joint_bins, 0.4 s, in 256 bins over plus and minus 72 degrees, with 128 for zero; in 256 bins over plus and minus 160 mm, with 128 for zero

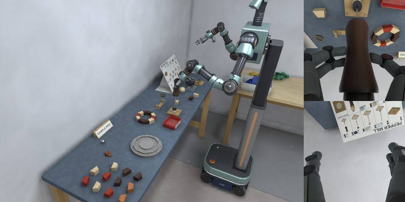R joints 18 25 136 26 -104 -59, 531 -277 456, 72 4 -70, 11 98 17, 126, tips 0 -75 146, 12 74 147, -12 74 147. L joints -1 34 116 29 -84 -76, 507 357 253, 48 1 -88, 0 100 1, 36, tips 0 33 131, 12 -20 130, -12 -20 130. Torso joints 945. Base. Camera -41 1844 1028, 40 -77 -50, -88 -47 2

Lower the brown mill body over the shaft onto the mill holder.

128 128 128 128 128 128 255 128 128 128 128 128 128 128 128 128 123 114 109 117 148 115 43 128 128 128 128 128 128 128 128 128 128 128 128 128
